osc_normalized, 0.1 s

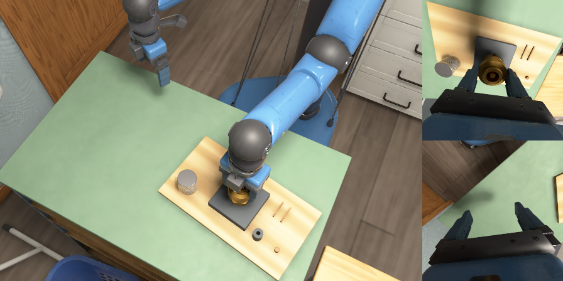R 544 -39 121, 0 0 -100, 0 100 0, 94. L 561 358 109, 1 0 -100, -32 95 0, 58. Camera 813 594 957, -28 -39 -88, -81 59 0

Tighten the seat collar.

[0.000, 0.000, 0.000, 0.000, 0.000, 0.000, -1.00, 0.000, 0.000, 0.000, -0.002, 0.002, -0.326, -0.03]
